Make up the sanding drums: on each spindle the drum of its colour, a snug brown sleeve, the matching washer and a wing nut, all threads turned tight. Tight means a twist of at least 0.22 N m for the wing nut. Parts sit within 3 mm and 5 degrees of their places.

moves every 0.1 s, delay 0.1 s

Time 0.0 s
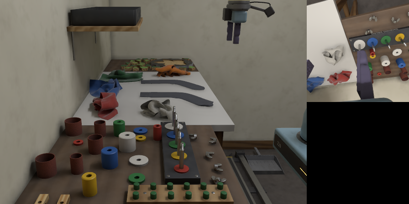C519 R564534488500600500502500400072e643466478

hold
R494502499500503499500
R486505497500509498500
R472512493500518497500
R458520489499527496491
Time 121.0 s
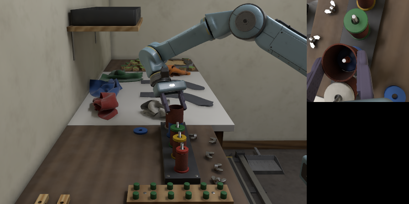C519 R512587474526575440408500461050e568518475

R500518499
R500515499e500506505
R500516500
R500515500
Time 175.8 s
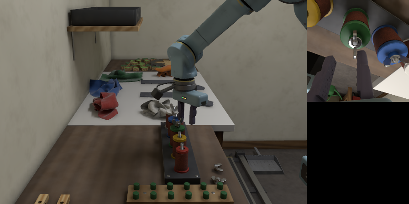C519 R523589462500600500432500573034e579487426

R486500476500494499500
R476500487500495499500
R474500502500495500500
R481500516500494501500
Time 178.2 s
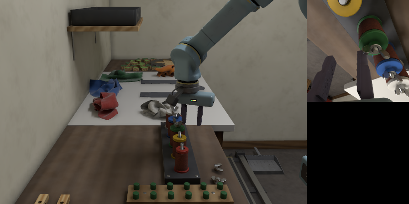C519 R523589456500600500405500531034e580487428

R476500507500494500500
R483501519500494500500
R497501527500495500500
R510500525500495500500
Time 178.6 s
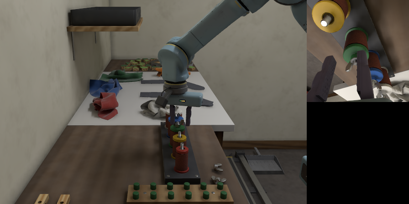C519 R514589459500600500403500523034e575491432

R522500516500494500500
R525500502500494500500
R521500486500495500500
R511500476500495500500
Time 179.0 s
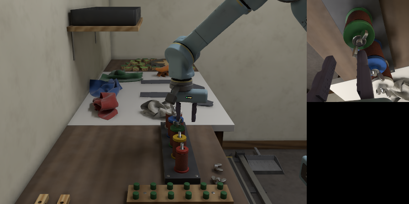C519 R523589464500600500401500515034e581487434

R495500473500495500500
R483500479500494500500
R477501494500494500500
R478501508500495500500
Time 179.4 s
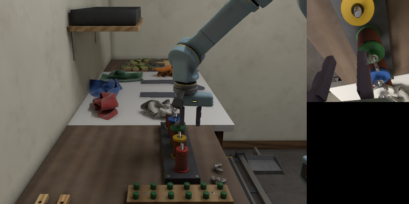C519 R520589454500600500400500506034e579488430

R486500515500495500500
R494500514500495500500
R499500509
hold
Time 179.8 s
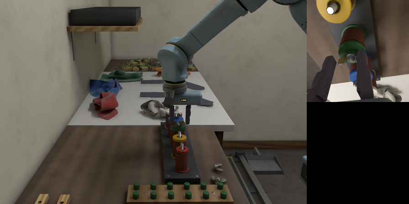C519 R515590459500600500400500500034e576490433

hold
hold
hold
R502500501500509500487
R503500502500519500500
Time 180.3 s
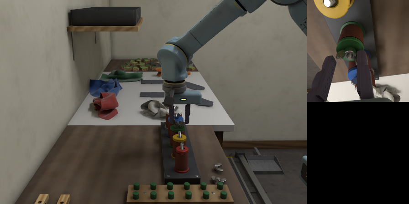C519 R515590460500600500400500501034e576490433

R502500502500525500500
R501500503500528500500e498501495
R501500502500525500500
R501500502500520500500
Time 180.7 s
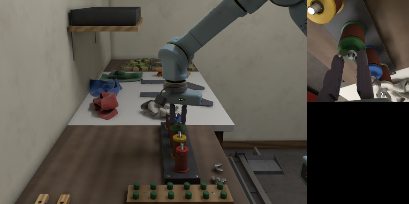C519 R515590461500600500407500538022e575491431

R502500502500518500497
R502500502500517500500
R502500501500514499500
R502500501500510499500
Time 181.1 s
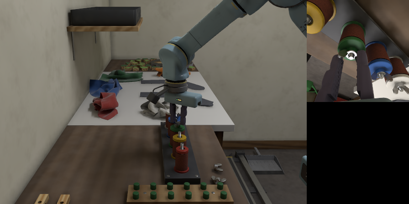C519 R516590461499600500418500558023e575491429

R501500501500506500500
hold
hold
R501500501500497500510
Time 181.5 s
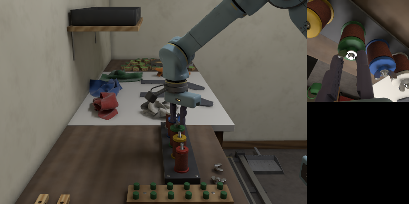C519 R516590461500600500423500564023e574491428

R501499501500493500506
R500497501500494499500
R500493501
R501484500500497500500
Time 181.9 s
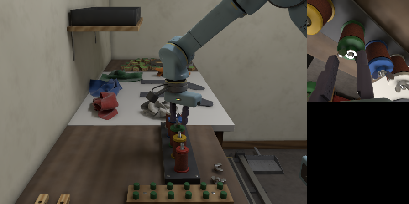C519 R516589462500600500419500558029e575491429

R503477496500493501500
R509480489500482500500
R514491482500471500519
R518503477500462500500
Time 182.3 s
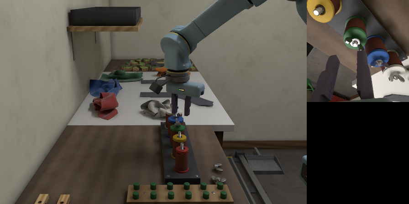C519 R517581460500600500412500547029e580487428

R521512474500457500500
R521517472500456500500
R521518472500456500500
R522519472501455500500
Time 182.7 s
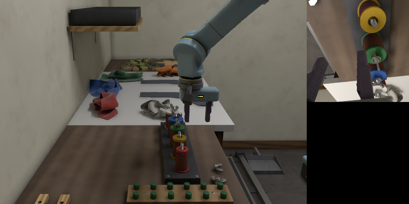C519 R527586447499600500402499478048e588481429

R522520472501455500500
R522521472500455499500
R521523473500456499500
R521524474500457500500
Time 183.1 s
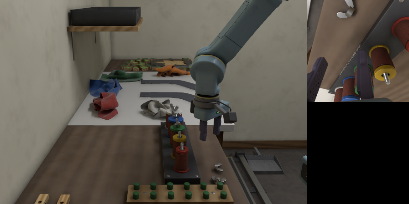C519 R537595435500600500439500421048e589481429

R519522476500461500500
R515518481500470500500
R509513488500482500500
R505507495500491500500
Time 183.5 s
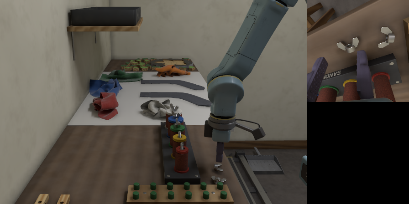C519 R544604426500600500486500401048e586483429

hold
hold
hold
hold
hold
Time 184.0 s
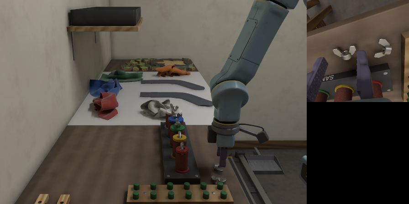C519 R545605425500600500491500400048e586483429

R499503500
R499506500500501500500
R499511500
R500514500
R500513501
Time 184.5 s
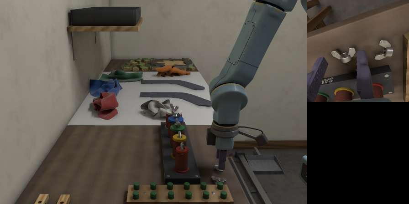C519 R545609425500600500490500400048e582485428

R500509502
R500506502
R500503502
hold
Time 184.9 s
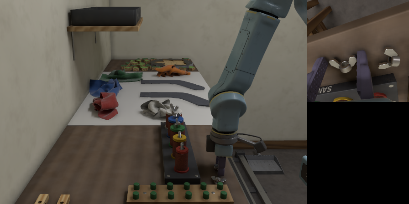C519 R545613426500600500490500401048e580487429

hold
R500500500500500500482
hold
hold
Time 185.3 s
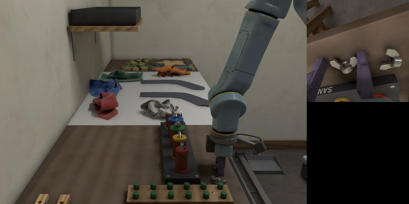C519 R545613426500600500490500401041e580487429

hold
hold
hold
R499494501499505497490
R498487503499512493500
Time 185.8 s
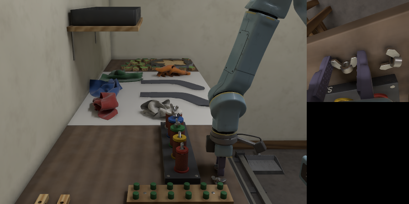C519 R545612426500600500489500401037e580487429

R496480505497521488500
R494476506494529484500e502500516
R492475507491535482500e498504522
R491477507488538482500
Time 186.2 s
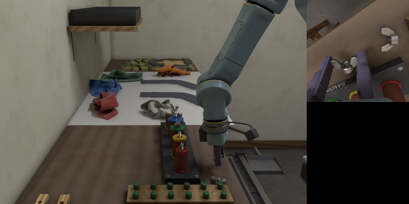C519 R543603428518598490455500411037e581486435

R489479506484539483500
R488481506482539485500
R487482506480539488500
R485483506479539491500
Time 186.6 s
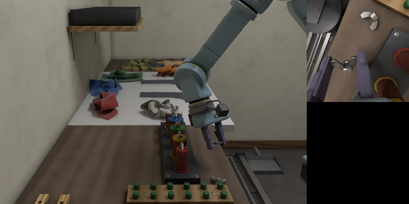C519 R538594431525586455412500452037e580490447

R484484506478539495500
R483485507478539498500
R483485509477539502500
R482486510478538505500
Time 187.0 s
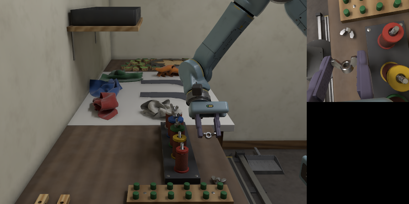C519 R531587434493564423400500508037e584490458

R482487511480536507500e516500525
R484489510483534508500
R485492511485532510500
R486494511487531512500e497504503
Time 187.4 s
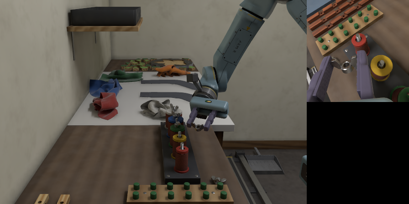C519 R523581438446537424419500558037e590491467

R487495513488531513500e486506493
R487499513489532515500e480514498
R487505514491532516500
R491509512495525512500
